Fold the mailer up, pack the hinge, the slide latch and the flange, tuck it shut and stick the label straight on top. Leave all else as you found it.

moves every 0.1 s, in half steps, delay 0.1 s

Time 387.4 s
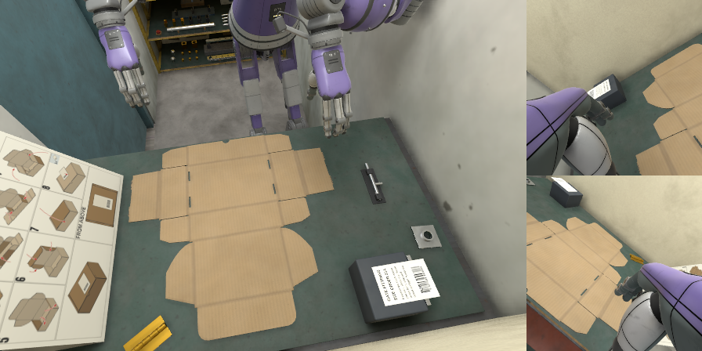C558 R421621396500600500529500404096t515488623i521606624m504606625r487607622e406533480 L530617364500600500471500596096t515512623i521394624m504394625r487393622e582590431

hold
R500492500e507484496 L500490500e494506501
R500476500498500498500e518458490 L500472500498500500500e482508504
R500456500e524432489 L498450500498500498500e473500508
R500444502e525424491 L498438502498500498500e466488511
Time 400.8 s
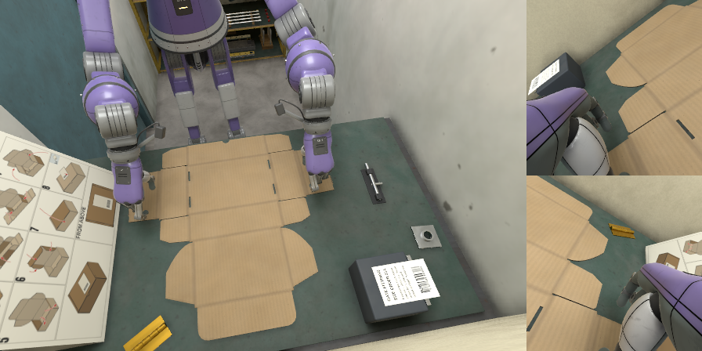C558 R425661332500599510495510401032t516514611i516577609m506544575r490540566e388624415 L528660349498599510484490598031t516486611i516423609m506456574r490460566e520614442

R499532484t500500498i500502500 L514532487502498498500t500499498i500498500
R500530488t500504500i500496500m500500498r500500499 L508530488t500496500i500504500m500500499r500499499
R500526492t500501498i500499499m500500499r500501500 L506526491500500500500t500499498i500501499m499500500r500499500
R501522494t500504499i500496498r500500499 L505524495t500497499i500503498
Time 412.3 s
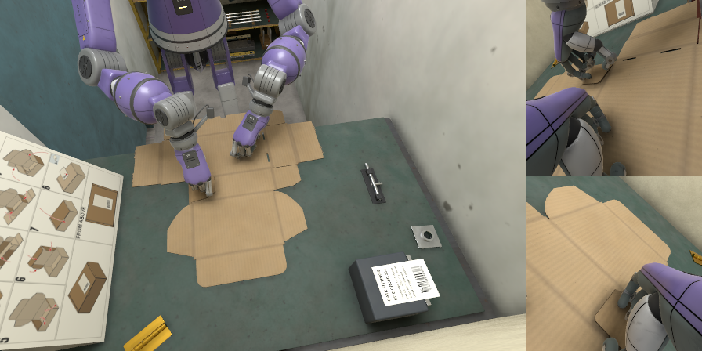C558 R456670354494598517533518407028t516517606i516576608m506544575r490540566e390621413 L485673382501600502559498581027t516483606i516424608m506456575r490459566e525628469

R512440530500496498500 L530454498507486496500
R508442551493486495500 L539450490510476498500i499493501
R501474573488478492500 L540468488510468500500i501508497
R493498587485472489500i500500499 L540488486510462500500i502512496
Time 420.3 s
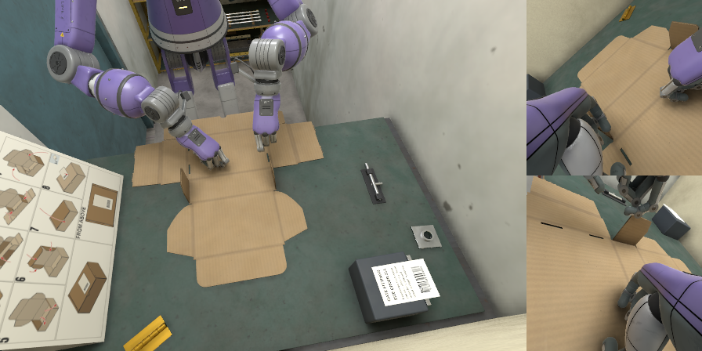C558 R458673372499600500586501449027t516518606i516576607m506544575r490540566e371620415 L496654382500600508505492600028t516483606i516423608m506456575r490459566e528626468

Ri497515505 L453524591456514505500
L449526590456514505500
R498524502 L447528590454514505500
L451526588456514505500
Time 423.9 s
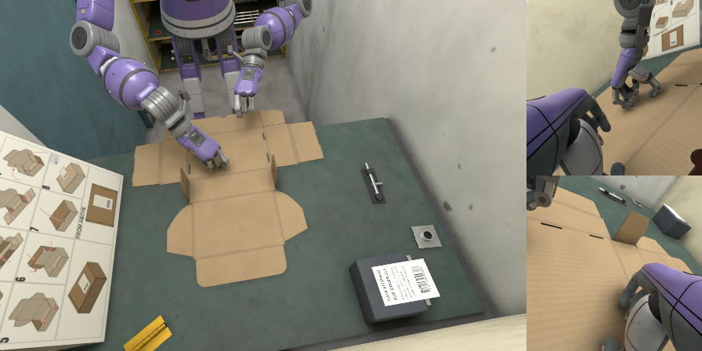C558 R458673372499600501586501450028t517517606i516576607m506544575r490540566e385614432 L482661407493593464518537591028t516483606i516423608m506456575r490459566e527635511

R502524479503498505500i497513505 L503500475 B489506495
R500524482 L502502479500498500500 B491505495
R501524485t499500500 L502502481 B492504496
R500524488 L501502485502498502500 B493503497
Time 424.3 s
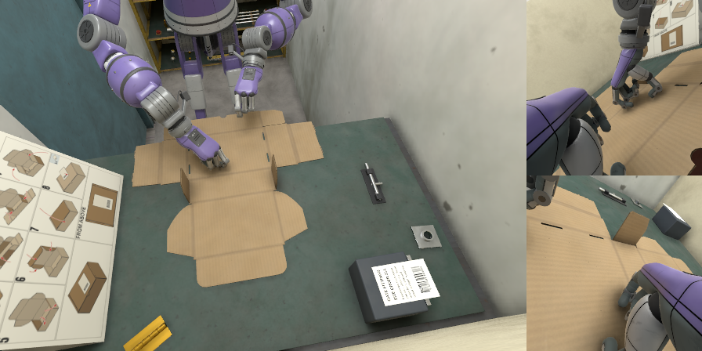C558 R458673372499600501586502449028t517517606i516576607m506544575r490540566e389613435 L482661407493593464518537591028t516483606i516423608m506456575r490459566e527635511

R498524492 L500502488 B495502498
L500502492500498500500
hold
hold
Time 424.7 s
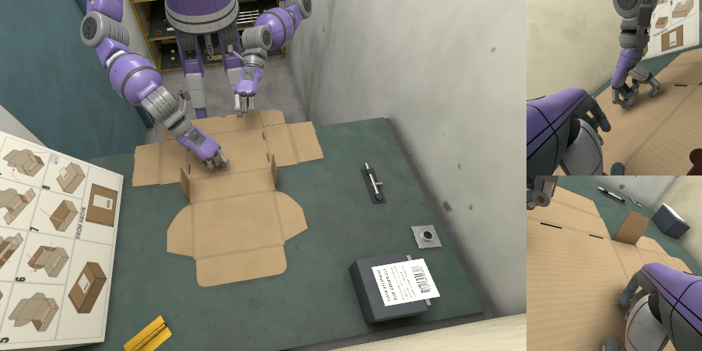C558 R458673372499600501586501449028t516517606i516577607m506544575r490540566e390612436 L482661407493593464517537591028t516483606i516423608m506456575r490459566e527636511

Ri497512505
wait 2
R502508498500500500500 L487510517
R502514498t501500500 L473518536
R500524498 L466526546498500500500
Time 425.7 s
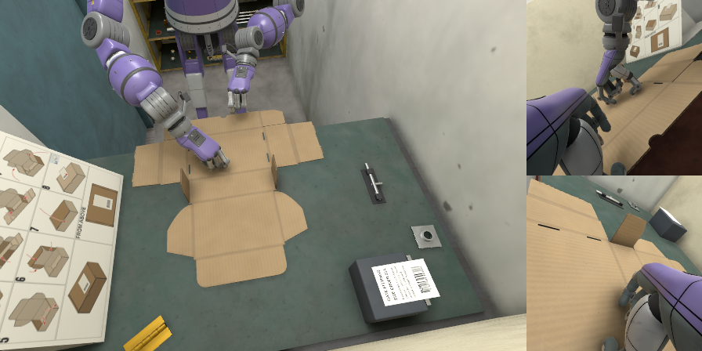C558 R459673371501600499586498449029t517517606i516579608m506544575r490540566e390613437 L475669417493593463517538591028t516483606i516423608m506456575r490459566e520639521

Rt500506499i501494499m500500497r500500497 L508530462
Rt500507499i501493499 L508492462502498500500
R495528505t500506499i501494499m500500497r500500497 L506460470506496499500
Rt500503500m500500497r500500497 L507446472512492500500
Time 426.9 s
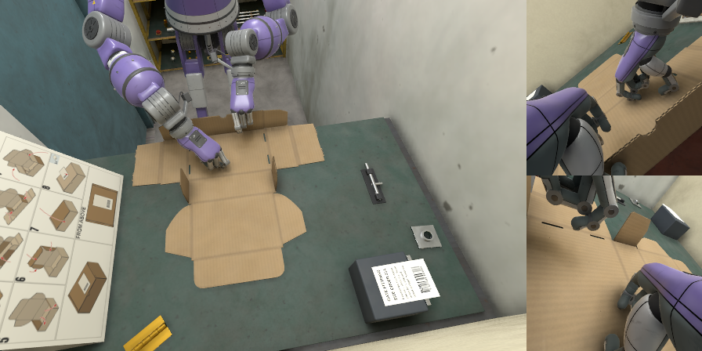C558 R459674371499600500586501449022t516521605i517572605m506544569r490541562e391612436 L481660392500600491497509600027t517482606i516423608m506456575r490459566e512635484

Rm500500502 L513534442500494500500
Rr500500502 L510544451
L508550460t498499499e496490478
Rm500500501r500500501 L507546474e503494487
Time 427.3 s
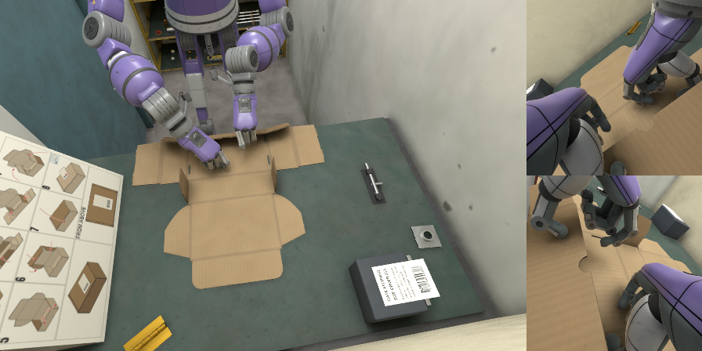C558 R459674371499600500586501449022t515522605i517574606m506544571r490541564e391612436 L483665382500600491493509599027t516482606i516423608m506456575r490459566e509633478

L507534486t500499500
L505508503
L502478520t501500500
L495452538
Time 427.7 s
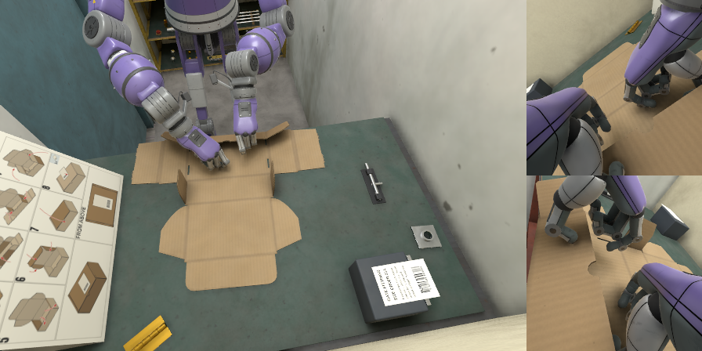C558 R459674371500600500586501449024t515520605i517573606m506544572r490541564e391612436 L483665382500600492493508599026t515481606i516423608m506456575r490459566e511633478

L492436549
L490434553
L497440554500502498500t501501501
L524470567496508491500
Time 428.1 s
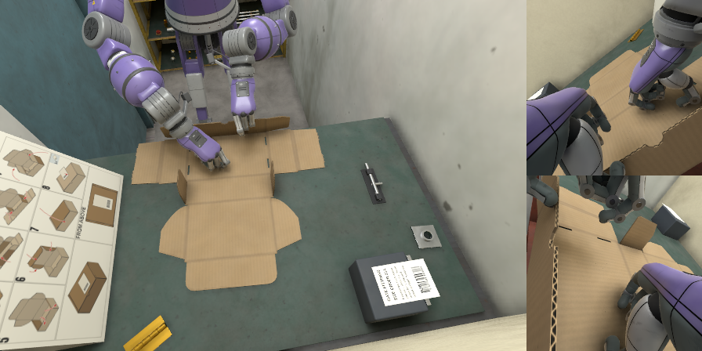C558 R459674371499600500586501449024t515520605i517573606m506544572r490541564e391612436 L482652392500600490493510599026t516481606i516423608m506456575r490459566e513634483

L555502581492518483500
L573522585491522477500t500501500
L577524586489524476500e597476615
L574524585489524478500
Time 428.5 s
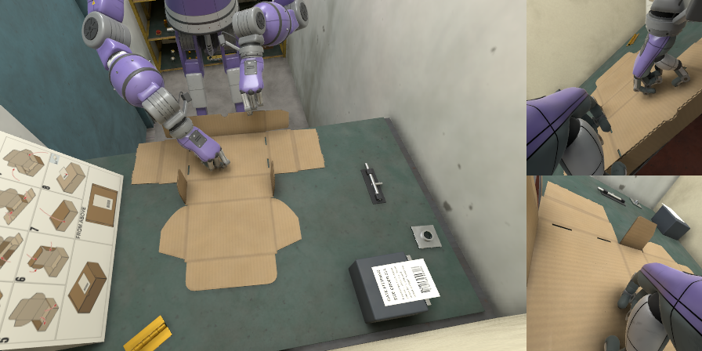C558 R459674371499600500586501449024t515520605i517573606m506544572r490541564e391612436 L493652408511598483506516598028t517483607i516423608m506456575r490459566e530633502

L574526585489524478500
L574526585489524478500
L569524580489522478500
L545514552493514485500
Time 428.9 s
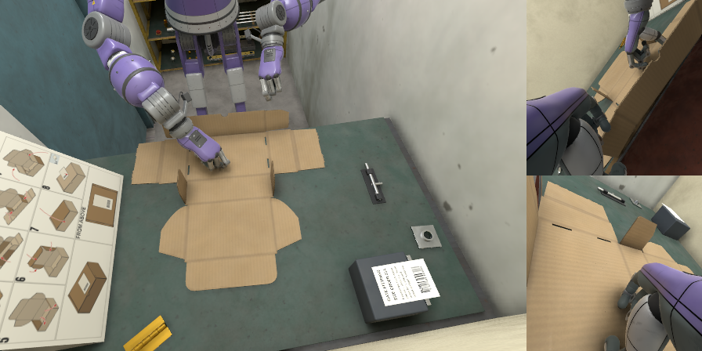C558 R459674371499600500586501449024t515520605i517573606m506544572r490541564e391612436 L509656425523593472526522594028t517483607i516423608m506456575r490459566e547619526

L516506517
hold
hold
L516516476500506500500
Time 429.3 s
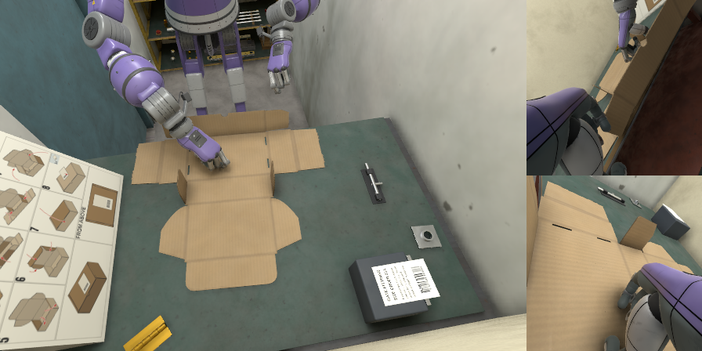C558 R459674371499600500586501449024t515520605i517573606m506544572r490541564e391612436 L513657429526591468531523592028t517483607i516423608m506456575r490459566e549616530

R495528503 L530530457498512500500
L531546451498512500500
L520556457498508500500
L510556457
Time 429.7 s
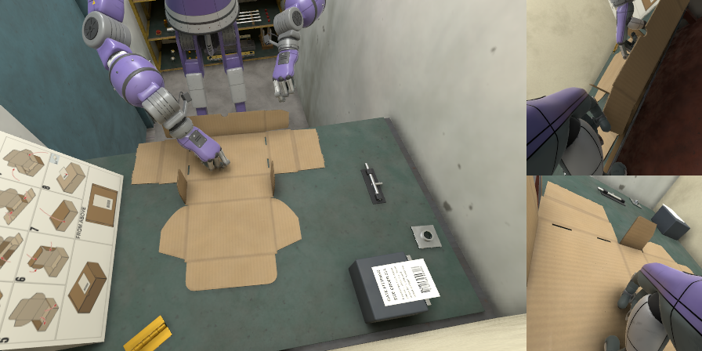C558 R459674371499600500586501449024t515520605i517573606m506544572r490541564e391612436 L517664422523591466537524590028t517483607i516423608m506456575r490459566e550616525

L506546452500498500500
L503518442500496502500
L497490433500494502500
L486472431505492505500
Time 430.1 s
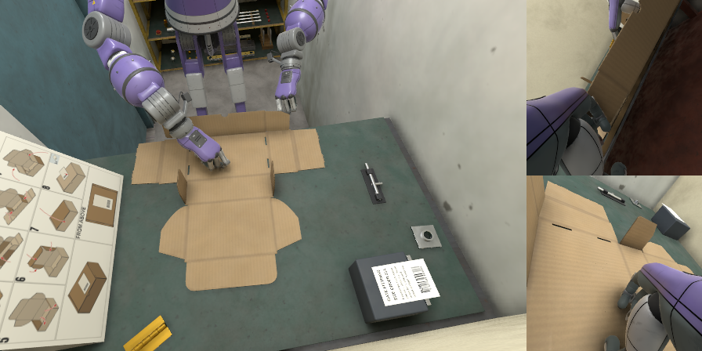C558 R459674371499600500586501449024t515520605i517573606m506544572r490541564e391612436 L518670412523591466536525590028t517483607i516424608m506456575r490459566e546622516

L473468436507492507500
L457468450507490507500
L442474467507488505500
L434474487508486509500
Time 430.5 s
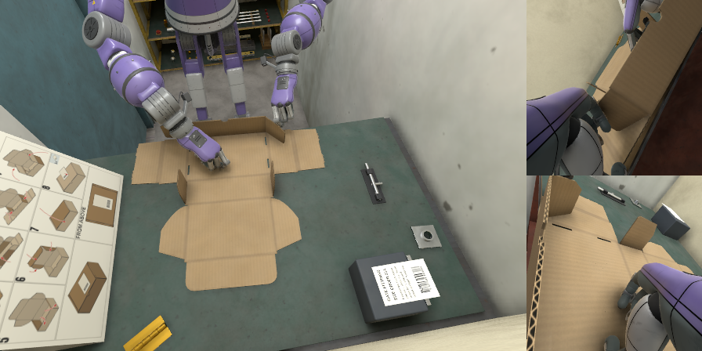C558 R459674371499600500586501449024t515520605i517573606m506544572r490541564e391612436 L512664401522593471528522593027t517483607i516424608m506456575r490459566e539626503

L435478501506484511500t500497500i500503500
L446486507504484511500t500495500i501505500
L460494506504486509500t500495500
L468498504506488507500i501505500
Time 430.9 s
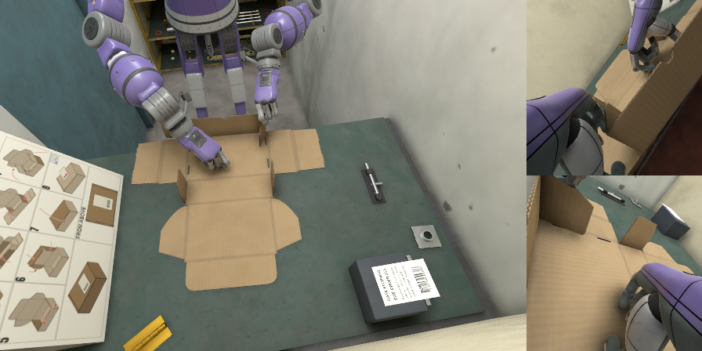C558 R459674371499600500586501449024t515520605i517573606m506544572r490541564e391612436 L500660402518596477517520597022t516480607i517428608m506456575r490459566e531632500

L468498504506488507500t501498500i501505500
L464498503505488505500i501505500e473512487
L465500501505488503500t501498500i500500499
L474500495507492503500t500496500i499499500
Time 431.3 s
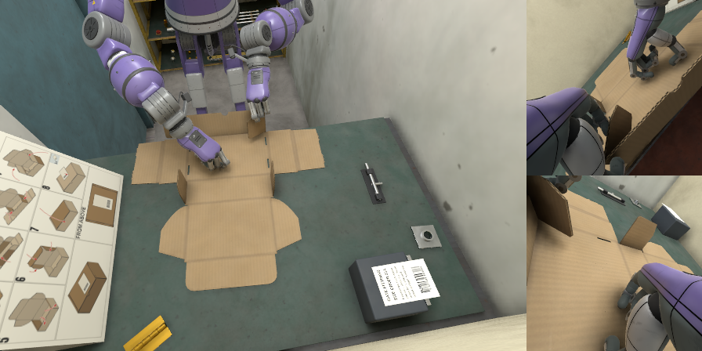C558 R459674371499600500586501449024t515520605i517573606m506544572r490541564e391612436 L493659403515597481507518598017t517477607i518433608m506456575r490459566e525634498

L488500490511498502500t500496500
L497500486510500500500t500498500
L499502486510500500500t500499499i501503499m500500499r500500499
L501504485508500500500t500499499i501505498m500500497r500500497
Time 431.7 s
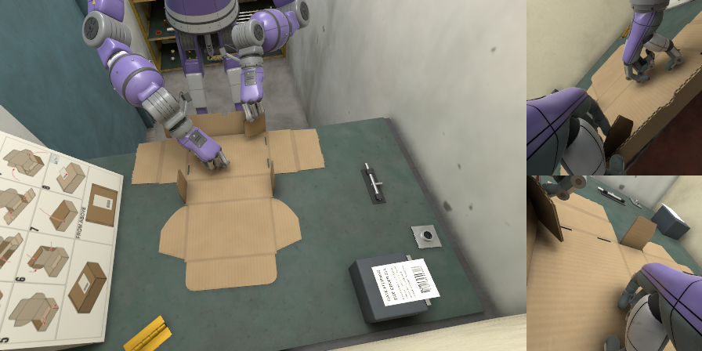C558 R459674371499600500586501449024t515520605i517573606m506544572r490541564e391612436 L490659402515598488505512599015t517474607i517431608m506456575r490459566e523634493

L501504485506500501500
L503504485506500501500t500497499m500500497r500500497
L502504487506500501500t500496499i500502500m500500497r500500497
L501504485506500501500t501496499i500502500m500500497
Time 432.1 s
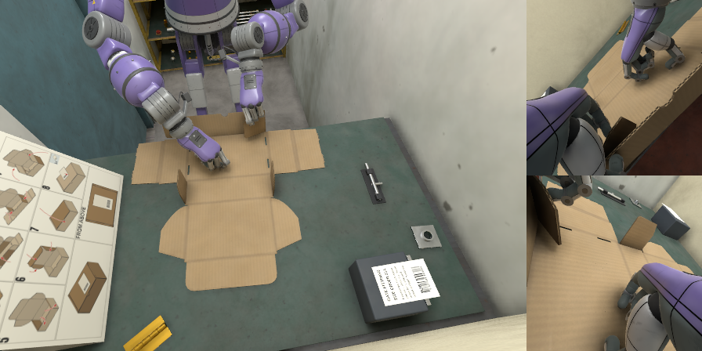C558 R459674371499600500586501449024t515520605i517573606m506544572r490541564e391612436 L490659400515599492505507600013t517474606i518435607m506456571r490459563e522633490

L502502487506500501500t500498500
L502498489t500501500i500500499m500500501r500500501
L501490496t500502500i500499499m500500502
L501462504t500503501i500498500
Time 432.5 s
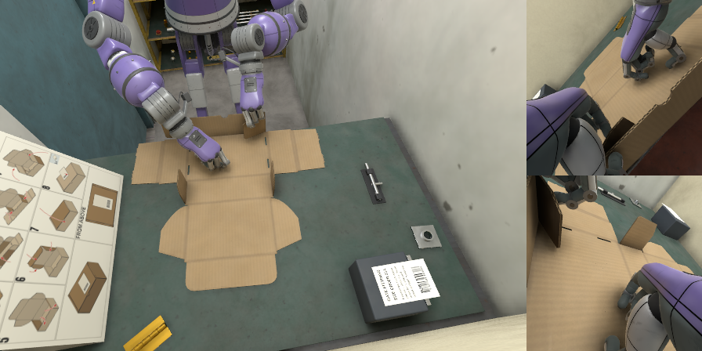C558 R459674371499600500586501449024t515520605i517573606m506544572r490541564e391612436 L491659399514599496505504600012t517473606i518435607m506457569r490459561e521633487

L500440510t500503500i500497500r500500501
L500454508t500503500i500497500
Lt499507500i499491500m500500502r500500502
L501500496i499492501m500500503r500500502
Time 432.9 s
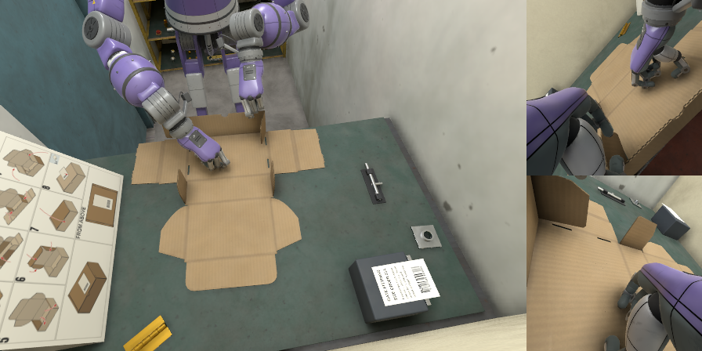C558 R459674371499600500586501449024t515520605i517573606m506544572r490541564e391612436 L490650401514599495505504600017t517477606i518432606m506456571r490459563e522632486

Lt499505500r500500503
Li499497501
Lt500501500m500500501
hold
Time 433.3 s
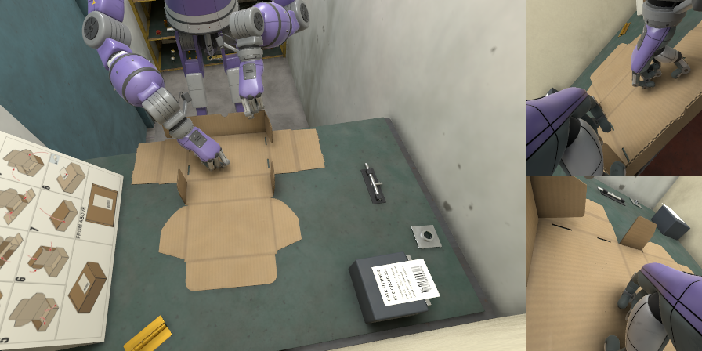C558 R459674371499600500586501449024t515520605i517573606m506544572r490541564e391612436 L490650401514599495505504600027t516482606i516424608m506456574r490459566e522631485

L507502494
L539502482502502502500
L575504468505504503500
L592510453509506506500
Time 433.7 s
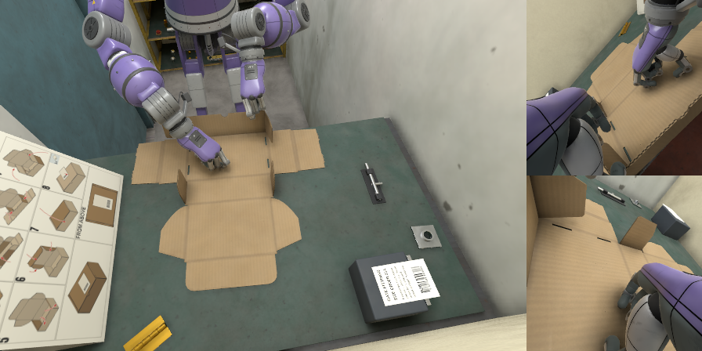C558 R459674371499600500586501449024t515520605i517573606m506544572r490541564e391612436 L495650398514599496506503600027t516483606i516424608m506457574r490459566e526629485

L592514440512506508500
L588514433512508510500
L586514433512508510500
L588516433512508510500
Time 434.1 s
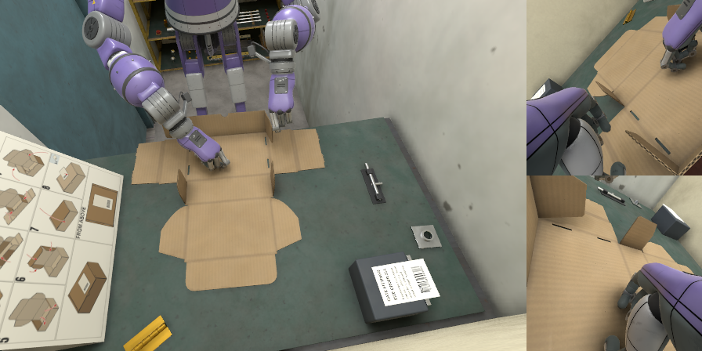C558 R459674371499600500586501449024t515520605i517573606m506544572r490541564e391612436 L513652387508600504511495599027t516483606i516424608m506457574r490459566e531622477

L584520434510508510500
L572538432508508509500
L558556435505506505500
L538570445
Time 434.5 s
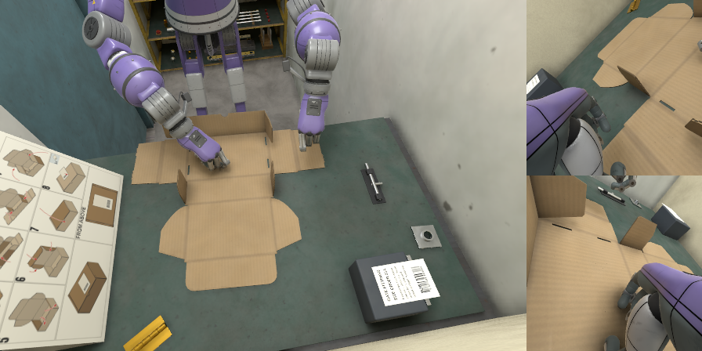C558 R459674371499600500586501449024t515520605i517573606m506544572r490541564e391612436 L529658374502599511517489598027t516483606i516424608m506457574r490459566e528611463

L522572457
L510568471
L503552483
L500534500
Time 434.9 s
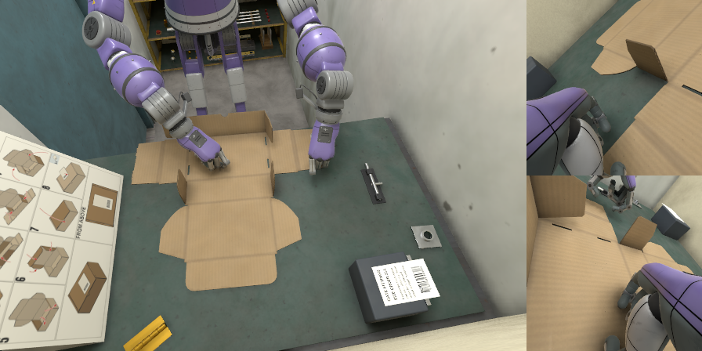C558 R459674371499600500586501449024t515520605i517573606m506544572r490541564e391612436 L533671367501599512517488598027t516483606i516424608m506457574r490459566e520603453

L498518513
R495528507502498502500 L500508522
R494528511502496502500 L501506526502500500500
R495528515502494500500 L499506527
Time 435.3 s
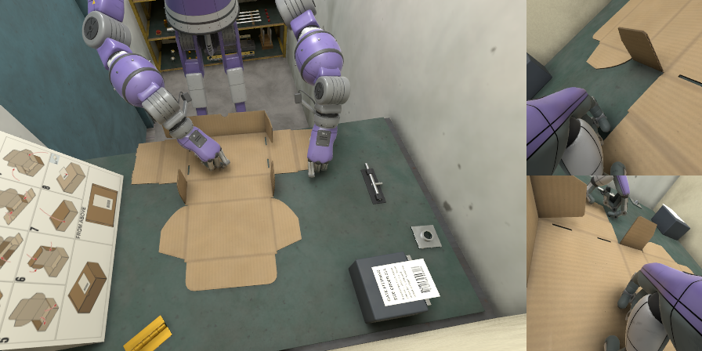C558 R459674371499600500587501450024t515520605i517574606m506544572r490541564e391612436 L533673370502599511517489598027t516483606i516423608m506457574r490459566e524609459

R495528517502492500500 L500506529
R494528520502492502500 L500506531i500502500
R494528520502494502500 L502506528i500503500
R495528517502496502500 L500506520
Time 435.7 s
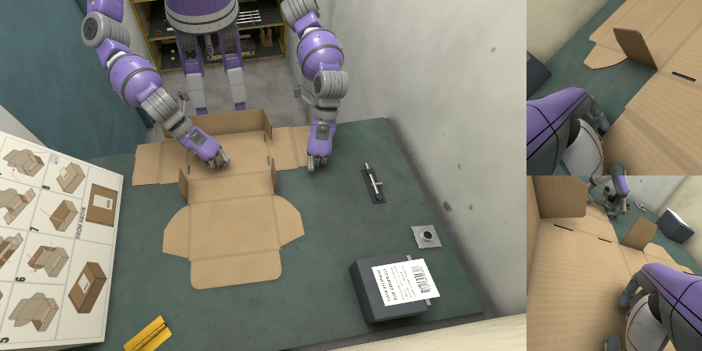C558 R459674372499600500589501454024t515521605i517574606m506544572r490541564e390612436 L533673375502599511517489598028t516483606i516422607m506457574r490459566e527615465

hold
R494528511502498502500 L500490502
L500470500i501503500
L497464517490500502500
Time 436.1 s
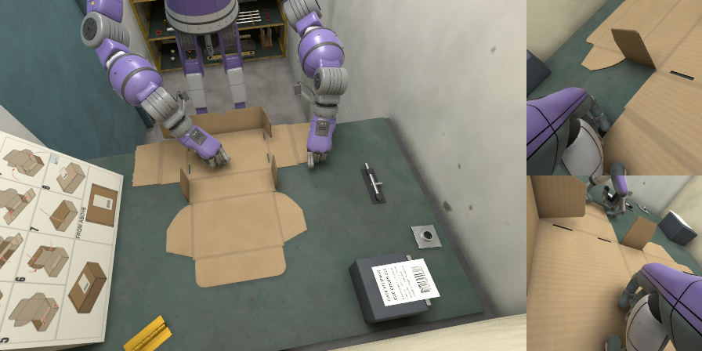C558 R459674373500600500589500455024t514521605i517574606m506544572r490541564e390613437 L533672377502599512517488598028t516483606i516422608m506457574r490459566e528615467

L492476549474500503500
L487490576464500505500
L486490580463502508500i499499500
L486490580461502508500
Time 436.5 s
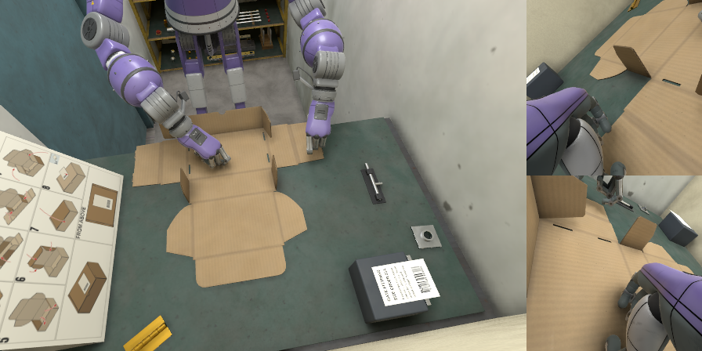C558 R459674373499600500589501455024t514521605i517574606m506544572r490541564e390612437 L532666386500600493517507598026t516483606i517425608m506457574r490459566e536625490

L485490579463502508500
L484490583461502508500i500499500
L486490582461502508500
L490494561473500506500
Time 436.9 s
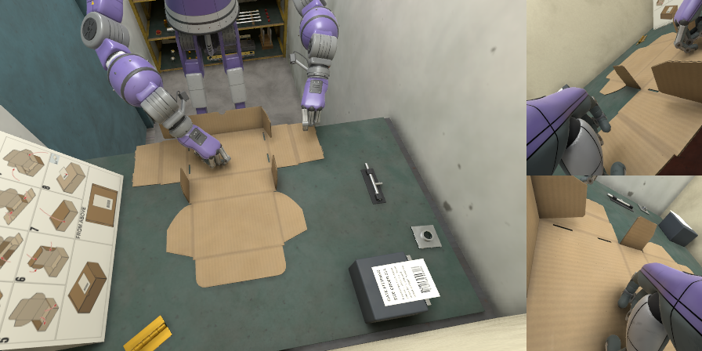C558 R459674373500600500589500455024t514521605i517574606m506544572r490541564e390612437 L529664402494594467518534592027t516483606i516424608m506457574r490459566e538628517

L495498527487500505500
hold
hold
hold
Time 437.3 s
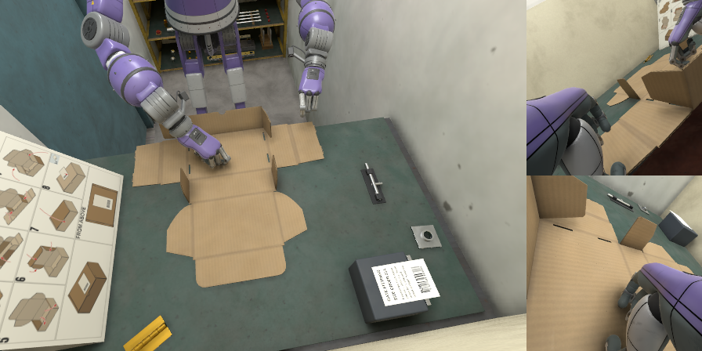C558 R459674373500600500589500455024t514521605i517574606m506544572r490541564e390612437 L528663407492590458517543589027t516483606i516424608m506457574r490459566e538628522

hold
hold
L500502500
hold
L500502500
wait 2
L501522494
L502542489
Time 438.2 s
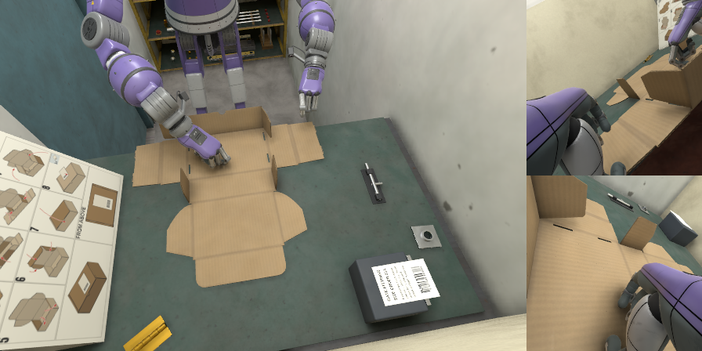C558 R459674373500600500589500455024t514521605i517574606m506544572r490541564e390612437 L528663408492590458517543589027t516483606i516424608m506457574r490459566e538628522

L503554487
L505552485
L505540474
L507520464
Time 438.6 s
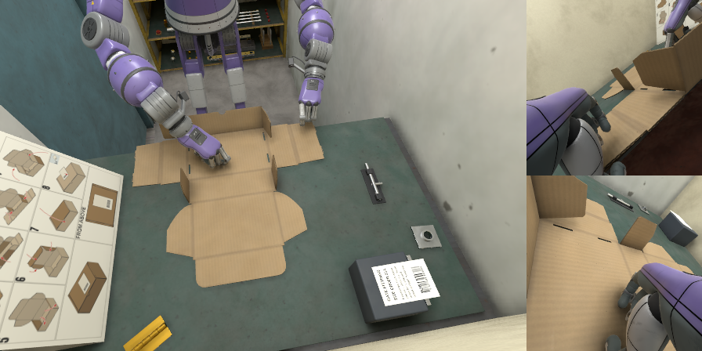C558 R459674373500600500589500455024t514521605i517574606m506544572r490541564e390613437 L529673405492591458517542589027t516483606i516423608m506457574r490459566e538629518

L507496464
L505474473
L503448485498502500500
L503428493496506501500
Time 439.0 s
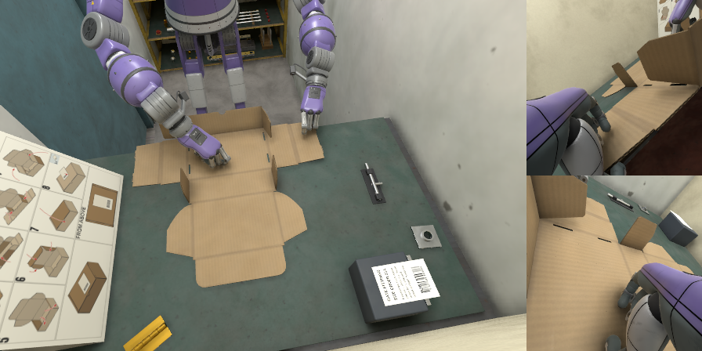C558 R459674373500600500589500455024t514521605i517574606m506544572r490541564e390612437 L529671399491590458517543589027t516483606i516423608m506457574r490459566e538628513

L493420497494512499500
L479422496494516501500
L462426493496522501500
L451432492498528502500
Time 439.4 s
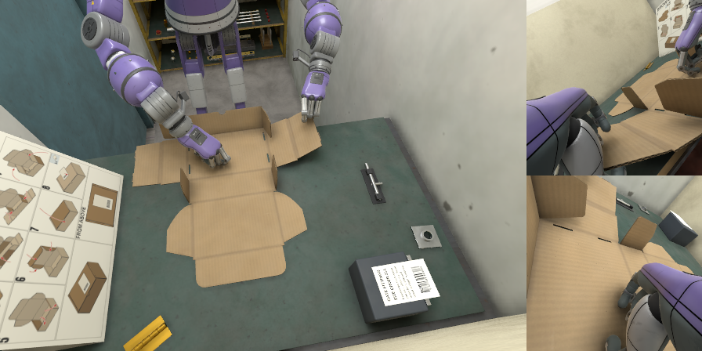C558 R459674373500600500589500455024t514521605i517574606m506544572r490541564e390612437 L527655398487589456524546585028t516483607i516423608m506457574r490459566e544623513

L441438490498532500500
L434444487500534500500
L430456486502532502500
L425460485502530502500
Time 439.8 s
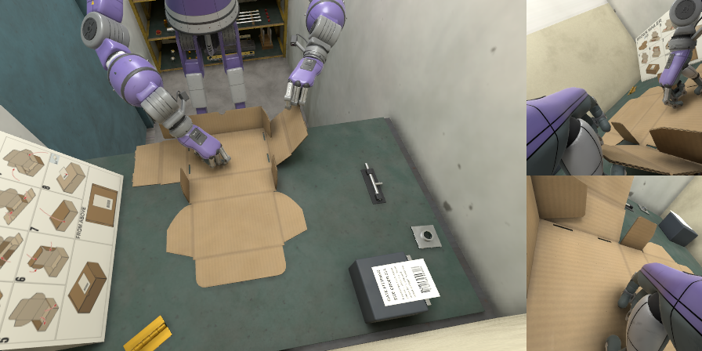C558 R459674373499600500589500455024t514521605i517574606m506544572r490541564e390612437 L514643396478588459543547577028t516483607i516423608m506457574r490459566e547619505

L423474483502520500500
L420484480504512497500
L418496478507504496500
L420506478511502494500
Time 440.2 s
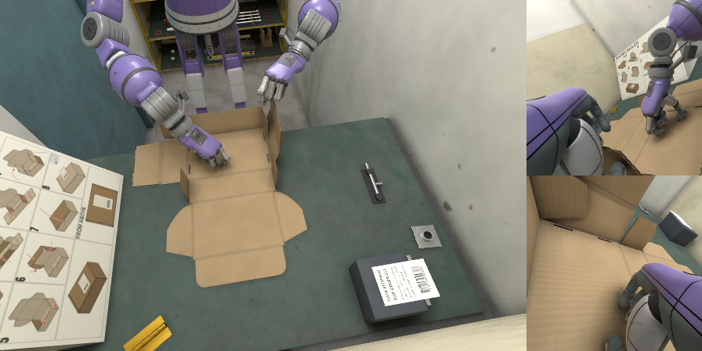C558 R459674373499600500589500455024t514521605i517574606m506544572r490541564e390612437 L498638394474590464553544572028t516483606i516423608m506457574r490459566e543621495

L424522479516500489500
L427536480522500485500
L437554482527498482500
L446564485529500480500
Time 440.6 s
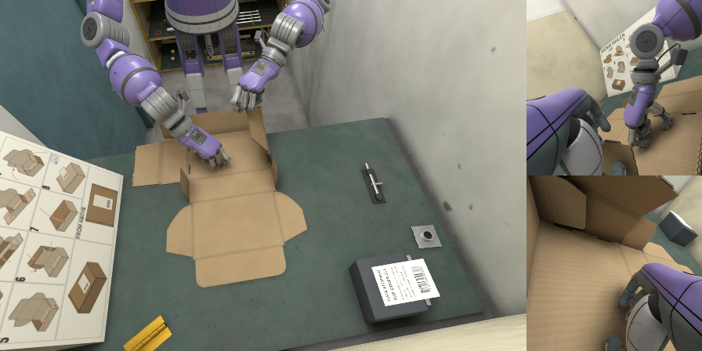C558 R459674373499600500589501455024t514521605i517574606m506544572r490541564e390612437 L483643390482595476556530577028t516483606i516423608m506457574r490459566e534623483

L471546490518500486500
L489518496507500494500
L500476498
L500446498
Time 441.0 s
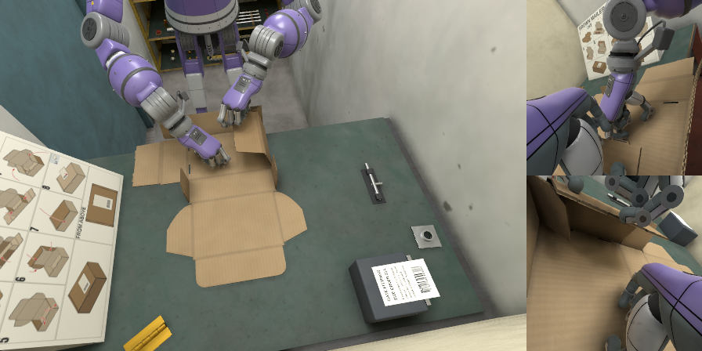C558 R459674373499600500589501455024t514521605i517574606m506544572r490541564e390613437 L478650390490599486558517580027t516482606i516423608m506457574r490459566e530623478

L500430498
L500434498
L502458498
L502484498
